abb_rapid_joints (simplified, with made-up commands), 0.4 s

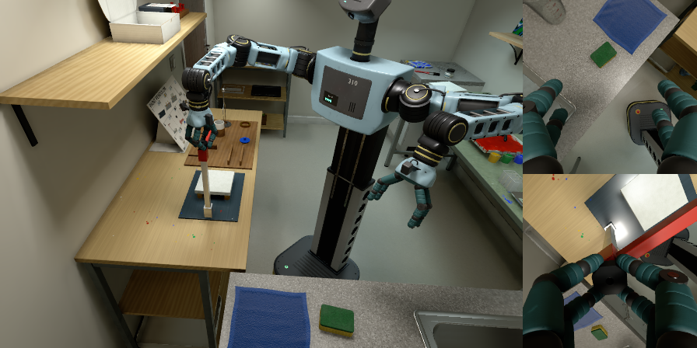R joints 106 31 -107 68 -74 87 25, 584 -205 343, 0 0 -100, -99 -16 -1, 12, tips 19 -14 129, 19 14 130, -19 13 130, -19 -11 129. L joints 59 110 -51 132 -86 67 -68, 403 390 374, 42 -3 -91, -9 -100 0, 99, tips 19 58 131, 19 -57 131, -19 -58 131, -19 58 131. Torso joints 925. Base. Camera 1031 563 886, -55 -58 -60, -74 67 4
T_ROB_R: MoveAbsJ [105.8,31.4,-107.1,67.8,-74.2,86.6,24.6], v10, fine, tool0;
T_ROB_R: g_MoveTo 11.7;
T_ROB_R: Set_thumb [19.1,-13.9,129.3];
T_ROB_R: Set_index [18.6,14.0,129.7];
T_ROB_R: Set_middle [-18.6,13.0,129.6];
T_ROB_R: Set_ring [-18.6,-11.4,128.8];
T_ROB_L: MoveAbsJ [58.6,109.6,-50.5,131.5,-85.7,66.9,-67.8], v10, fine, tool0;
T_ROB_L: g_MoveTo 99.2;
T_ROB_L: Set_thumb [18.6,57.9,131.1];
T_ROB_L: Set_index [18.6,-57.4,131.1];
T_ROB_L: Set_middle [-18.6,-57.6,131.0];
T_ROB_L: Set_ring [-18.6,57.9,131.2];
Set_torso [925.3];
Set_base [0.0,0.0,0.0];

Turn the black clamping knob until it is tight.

T_ROB_R: MoveAbsJ [106.6,31.5,-108.0,68.0,-73.6,86.7,45.0], v10, fine, tool0;
T_ROB_R: g_MoveTo 0.0;
T_ROB_R: Set_thumb [18.1,6.9,118.4];
T_ROB_R: Set_index [18.6,-16.9,110.8];
T_ROB_R: Set_middle [-18.6,-17.5,110.7];
T_ROB_R: Set_ring [-18.6,16.7,111.8];
T_ROB_L: MoveAbsJ [58.7,109.9,-50.6,131.8,-85.6,66.8,-67.7], v10, fine, tool0;
T_ROB_L: g_MoveTo 99.8;
T_ROB_L: Set_thumb [18.6,57.7,131.4];
T_ROB_L: Set_index [18.6,-57.8,131.0];
T_ROB_L: Set_middle [-18.6,-57.8,131.0];
T_ROB_L: Set_ring [-18.6,58.4,131.4];
Set_base [-0.1,-0.1,0.0];
